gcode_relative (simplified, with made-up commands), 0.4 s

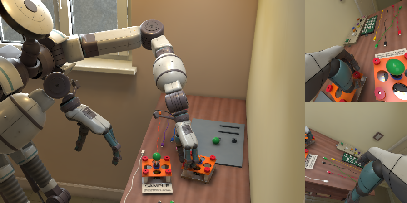R 618 -331 318, 0 0 -100, 100 0 0, 119, tips 21 -14 152, 30 130 154, 6 130 155. L 788 66 73, 1 -1 -100, -78 62 -2, 29, tips 21 -34 153, 34 -83 154, 9 -83 154. Base. Camera 1216 -1279 1059, -35 82 -45, 92 40 1

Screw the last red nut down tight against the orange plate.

T2 G91 G1 X-1.2 Y-1.1 Z1.9 A-2.0 B-2.7 C26.7 S27.8
T2 M100 (index) 0.3 1.0 1.1
